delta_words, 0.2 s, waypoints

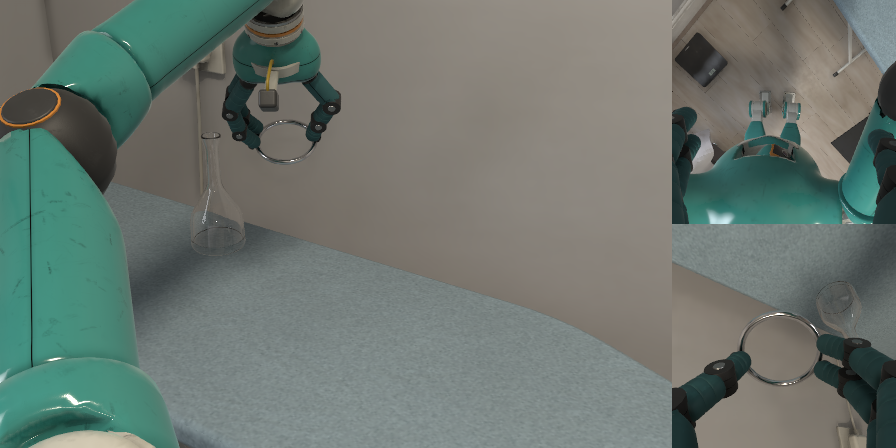R -63 323 955, 0 88 47, -100 -1 2, 49, tips 0 -34 145, 12 33 146, -12 31 147. L -356 154 552, 0 100 0, 98 0 18, 126, tips 0 75 145, 12 -74 147, -12 -74 147. Camera 1385, 0 42 91, 100 1 0

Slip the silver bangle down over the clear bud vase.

R left 38 up 18 away 19 tipaway 6 ccw 3 tipright 1 close 15t500531489i500478494m500474492 L right 0
